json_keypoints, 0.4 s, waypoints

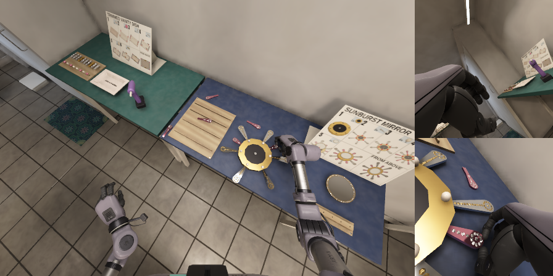R 518 -431 -6, 0 0 -100, 100 9 0, 4, tips 16 33 108, 22 60 110, 5 43 74, -11 40 66, -27 38 60. L 261 400 144, 63 44 -64, -53 -37 -77, 34, tips 15 -22 125, 23 -72 125, 5 -72 125, -11 -40 66, -27 -38 59. Base. Head 0 66. Camera 220 0 786, 41 0 -91, 0 -100 0
{"right": {"points": [518.0, -431.3, 114.1, 506.0, -432.0, -5.9, 529.5, -430.0, -6.0], "thumb": [15.7, 33.1, 108.4], "index": [22.0, 59.8, 109.7], "middle": [5.0, 43.5, 74.3], "ring": [-11.3, 40.1, 66.1], "little": [-27.0, 37.5, 59.7]}, "left": {"points": [185.7, 346.9, 220.5, 246.6, 390.1, 122.6, 275.2, 410.1, 164.5], "thumb": [15.0, -22.2, 124.6], "index": [22.7, -71.8, 125.5], "middle": [5.0, -71.5, 125.2], "ring": [-11.3, -39.7, 65.8], "little": [-27.1, -37.7, 59.0]}, "base": [0.0, 0.0, 0.000], "head": [0.001, 1.150]}

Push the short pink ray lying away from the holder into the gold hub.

{"right": {"points": [518.9, -437.1, 145.8, 507.1, -439.0, 25.8, 530.5, -436.9, 25.8], "thumb": [15.8, 33.1, 108.4], "index": [22.6, 60.9, 110.0], "middle": [5.0, 43.5, 74.8], "ring": [-11.3, 39.9, 66.1], "little": [-27.1, 37.9, 59.5]}, "left": {"points": [185.7, 346.9, 220.5, 246.6, 390.0, 122.6, 275.2, 410.1, 164.5], "thumb": [15.1, -21.7, 124.7], "index": [23.1, -71.8, 125.5], "ring": [-11.4, -39.7, 65.8], "little": [-27.4, -38.0, 58.4]}, "base": [0.1, 0.2, 0.000]}
